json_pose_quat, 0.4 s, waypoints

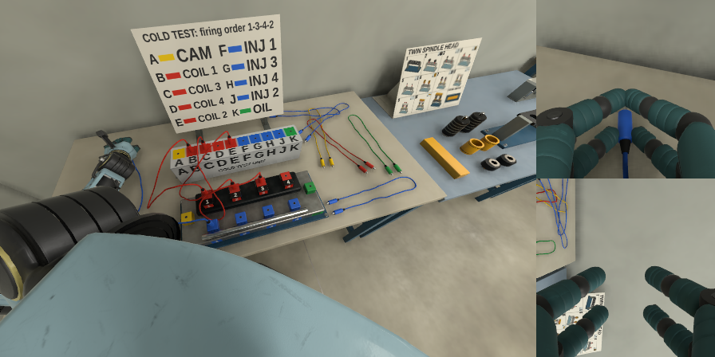R 510 -289 1238, 70 69 -21, 8 21 97, 30, tips 19 -23 131, 19 23 131, -19 23 131, -19 -23 131. L 312 738 874, 49 78 -38, 85 -53 0, 0, tips 19 5 130, 19 -6 130, -19 -12 131, -19 12 131. Base. Head 25 58. Camera 114 29 1392, 48 22 -85, 42 -91 0
{"right": {"position": [0.510, -0.289, 1.238], "rotation": [0.269, 0.267, 0.730, 0.569], "gripper": 0.030, "thumb": [0.019, -0.023, 0.131], "index": [0.019, 0.023, 0.131], "middle": [-0.019, 0.023, 0.131], "ring": [-0.019, -0.023, 0.131]}, "left": {"position": [0.312, 0.738, 0.874], "rotation": [0.270, -0.726, -0.404, -0.486], "gripper": 0.000, "thumb": [0.019, 0.005, 0.130], "index": [0.019, -0.006, 0.130], "middle": [-0.019, -0.012, 0.131], "ring": [-0.019, 0.012, 0.131]}, "base": [0.000, 0.000, 0.000], "head": [0.430, 1.013]}

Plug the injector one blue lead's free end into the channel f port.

{"right": {"thumb": [0.019, -0.023, 0.130]}, "left": {"position": [0.309, 0.728, 0.887], "rotation": [0.273, -0.736, -0.399, -0.474], "thumb": [0.019, -0.004, 0.125], "index": [0.019, 0.008, 0.122], "middle": [-0.019, 0.005, 0.122], "ring": [-0.019, -0.006, 0.122]}}
